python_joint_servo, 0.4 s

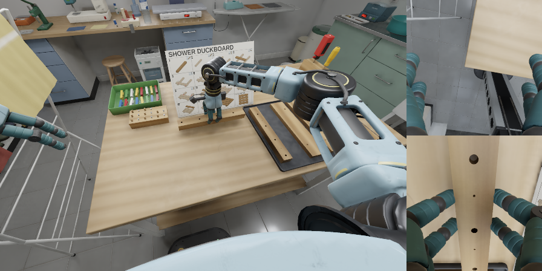R joints 89 29 -98 70 -88 81 -140, 573 -170 73, 0 -1 -100, 100 1 0, 33, tips 19 -25 130, 19 24 131, -19 24 131, -19 -25 131. L joints 112 75 -87 115 -74 109 -35, 390 320 273, 0 0 -100, 20 -98 0, 112, tips 19 66 131, 19 -66 131, -19 -66 131, -19 66 131. Torso joints 740. Base. Head -14 53. Camera 127 -18 552, 59 -15 -80, -25 -97 0
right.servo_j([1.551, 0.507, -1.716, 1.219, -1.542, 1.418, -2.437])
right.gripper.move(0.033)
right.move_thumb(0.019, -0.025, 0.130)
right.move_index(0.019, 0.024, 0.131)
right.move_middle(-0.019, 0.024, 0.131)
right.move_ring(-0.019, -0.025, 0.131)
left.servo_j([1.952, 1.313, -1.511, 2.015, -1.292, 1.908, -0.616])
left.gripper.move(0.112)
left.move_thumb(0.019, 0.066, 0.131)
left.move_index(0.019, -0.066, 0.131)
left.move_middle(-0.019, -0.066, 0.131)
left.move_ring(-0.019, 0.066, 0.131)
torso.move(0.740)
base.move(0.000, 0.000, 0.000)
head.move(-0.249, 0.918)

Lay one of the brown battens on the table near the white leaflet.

right.servo_j([1.520, 0.503, -1.725, 1.212, -1.559, 1.382, -2.437])
right.gripper.move(0.018)
right.move_thumb(0.019, 0.004, 0.118)
right.move_index(0.019, -0.019, 0.104)
right.move_middle(-0.019, -0.019, 0.105)
right.move_ring(-0.019, 0.018, 0.106)
left.servo_j([1.952, 1.314, -1.511, 2.016, -1.292, 1.908, -0.616])
